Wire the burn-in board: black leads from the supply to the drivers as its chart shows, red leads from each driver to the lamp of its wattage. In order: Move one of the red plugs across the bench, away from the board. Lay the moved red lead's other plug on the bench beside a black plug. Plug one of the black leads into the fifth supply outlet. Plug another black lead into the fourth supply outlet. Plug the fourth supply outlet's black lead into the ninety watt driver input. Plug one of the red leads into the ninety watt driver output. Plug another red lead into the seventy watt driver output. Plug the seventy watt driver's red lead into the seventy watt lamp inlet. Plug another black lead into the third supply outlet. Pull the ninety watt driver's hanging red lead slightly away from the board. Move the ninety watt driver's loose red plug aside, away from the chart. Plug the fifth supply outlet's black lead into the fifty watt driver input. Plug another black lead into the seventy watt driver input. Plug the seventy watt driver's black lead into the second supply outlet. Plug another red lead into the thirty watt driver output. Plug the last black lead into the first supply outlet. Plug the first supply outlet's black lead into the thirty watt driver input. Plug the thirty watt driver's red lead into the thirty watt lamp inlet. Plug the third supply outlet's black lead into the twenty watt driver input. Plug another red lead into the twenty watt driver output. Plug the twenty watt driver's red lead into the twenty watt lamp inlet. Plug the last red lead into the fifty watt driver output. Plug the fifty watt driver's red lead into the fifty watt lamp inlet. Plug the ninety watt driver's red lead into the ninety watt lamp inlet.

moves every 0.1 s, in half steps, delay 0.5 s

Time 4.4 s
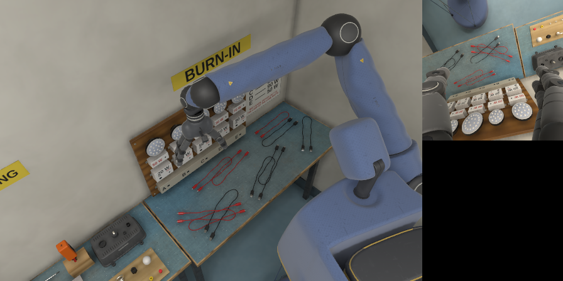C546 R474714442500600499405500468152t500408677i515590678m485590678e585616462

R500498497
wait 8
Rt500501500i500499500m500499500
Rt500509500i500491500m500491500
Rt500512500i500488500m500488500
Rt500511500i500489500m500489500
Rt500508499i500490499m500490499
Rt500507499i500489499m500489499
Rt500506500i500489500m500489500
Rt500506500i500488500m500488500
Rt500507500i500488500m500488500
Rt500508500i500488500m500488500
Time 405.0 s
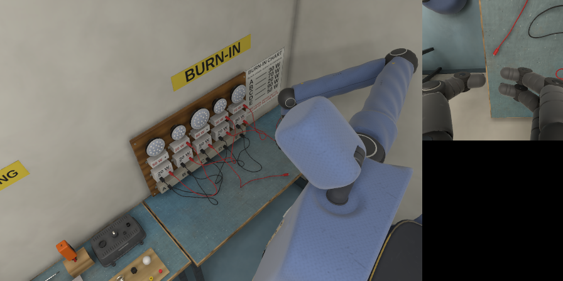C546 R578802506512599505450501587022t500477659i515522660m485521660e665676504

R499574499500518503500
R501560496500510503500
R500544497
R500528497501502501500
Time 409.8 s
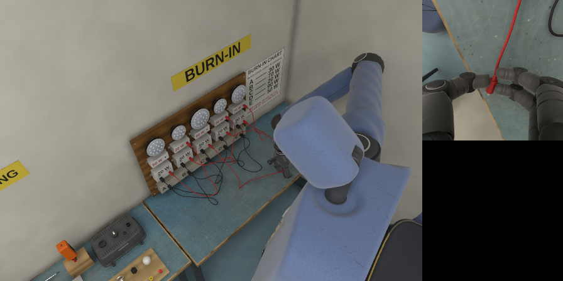C546 R570837507511599501462503593006t500486657i515514659m485514660e645683515

R423416445500456497500m500489495e430484530
R418428443500454497500e416484533
R417438439499452499500e407486530
R415444438499452499500e400486529
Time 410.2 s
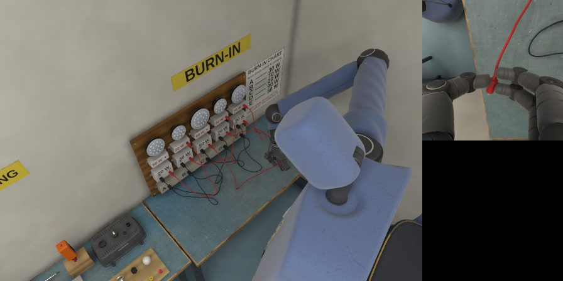C546 R558812500510599505437502578005t500486657i515514659m485514660e644680516

R415448435499452499500e390486525
R411450436499452499500e389482523
R410454441500452500500e389480517
R409456445500452500500t500509495i500493497m500491495e384466510
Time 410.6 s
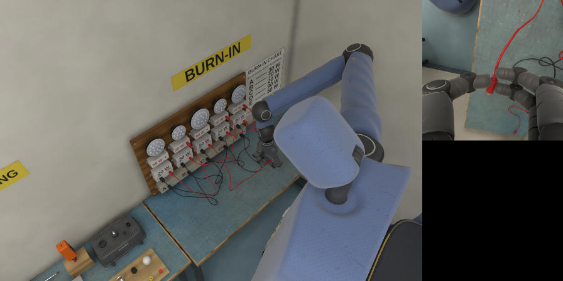C546 R543800490508599508418502557005t500486658i515514659m485514660e627676523

R410460449500452500500t500510494i500492496m500489494e381438505
R407462455500452500500e377410495
R402462458500452500500t500509495i500492497m500490495e377406487
R398468465499452499500t500511494e391438481
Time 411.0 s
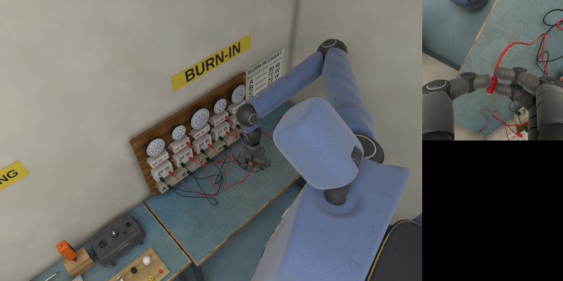C546 R522789476505599510402503521005t500486658i515514659m485514660e602672528

R395472471499452499500i500491496e415468484
R391478478499452501500m500489495e425486483
R388482486499454501500e425490480
R385490495500456500500e430494483
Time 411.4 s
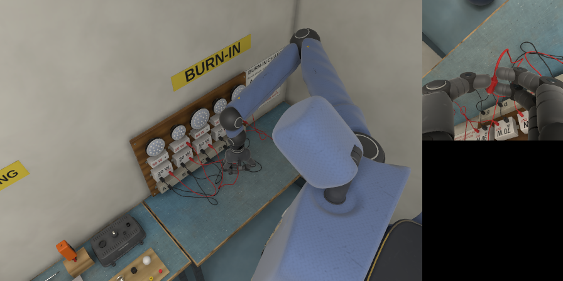C546 R505783469502599512401503490005t500486658i515514659m485514660e572656527

R381494499500456500500e430500480
R381498511501460501500e442504483
R383500520500462503500e452504484
R386506534500464503500e454508484
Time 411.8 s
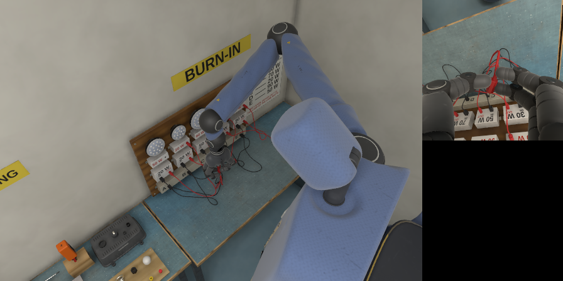C546 R479778465498599511412504454005t500486658i515514659m485514661e553650523

R396510544501468501500e460510487
R409512551501476501500e464514488
R427514552500482503500e483530497
R443512548500488503500e489536500
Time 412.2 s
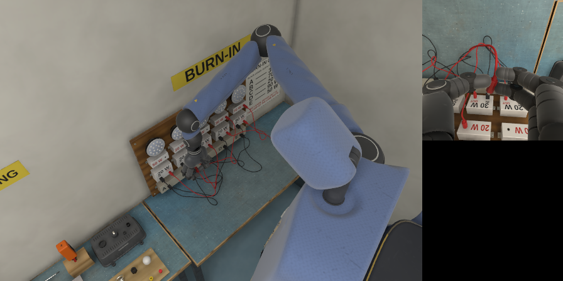C546 R457778467496599510427504432005t500486658i515514659m485514661e538649518

R458510540e492528500
R472506526
R483504514t500510494i500492496
R493500504t500508496i500494497m500492496
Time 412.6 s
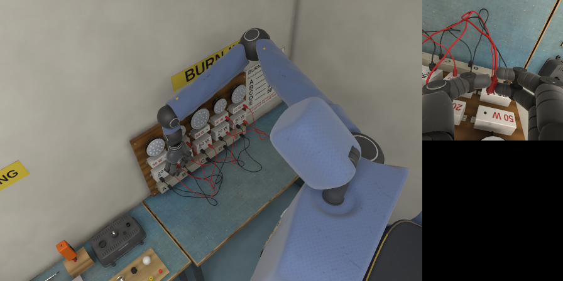C546 R437781478494599509441504420005t500486658i515514659m485514661e530651515

hold
hold
hold
R494500503504500501500
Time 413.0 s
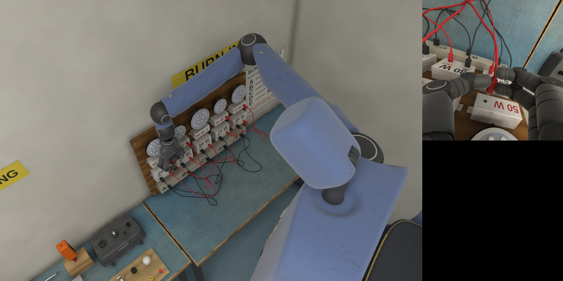C546 R430783484493599508443503418005t500486658i515514659m485514661e528655515

R489504509507502504500
R487502510
R490500510
R493500507
R494502506
